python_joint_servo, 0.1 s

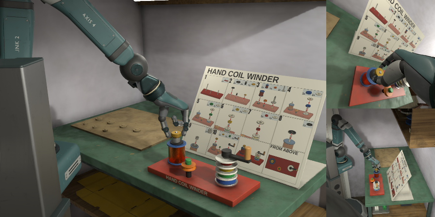R joints 66 -2 142 3 2, 236 -356 116, 2 1 -100, 38 -92 0, 16, tips 17 28 124, 14 74 125, 7 44 70. Torso joints 608. Base. Camera -767 -462 495, 95 13 -29, 13 -99 -4
arm.servo_j([1.153, -0.033, 2.475, 0.056, 0.030])
arm.gripper.move(0.016)
arm.move_thumb(0.017, 0.028, 0.124)
arm.move_index(0.014, 0.074, 0.125)
arm.move_middle(0.007, 0.044, 0.070)
torso.move(0.608)
base.move(0.000, 0.000, 0.000)

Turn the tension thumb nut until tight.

arm.gripper.move(0.015)
arm.move_thumb(0.004, 0.030, 0.124)
arm.move_index(0.025, 0.072, 0.125)
